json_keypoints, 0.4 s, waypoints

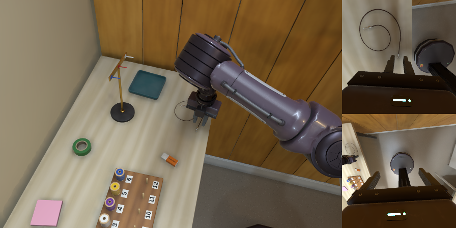R 374 38 493, 0 0 -100, 0 -100 0, 110. L 366 475 46, 0 0 -100, -19 -98 0, 24. Camera -287 501 917, 60 8 -80, 22 -97 7
{"right": {"points": [374.5, 37.9, 613.4, 374.3, 102.7, 493.2, 374.3, -27.3, 493.5]}, "left": {"points": [366.1, 475.6, 165.8, 362.0, 454.0, 45.9, 370.4, 496.7, 45.8]}}

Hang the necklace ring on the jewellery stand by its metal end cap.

{"right": {"points": [374.2, 37.7, 613.4, 374.1, 102.6, 493.4, 374.1, -27.4, 493.5]}, "left": {"points": [366.3, 475.8, 130.8, 362.0, 454.0, 10.9, 370.7, 496.7, 10.7]}}
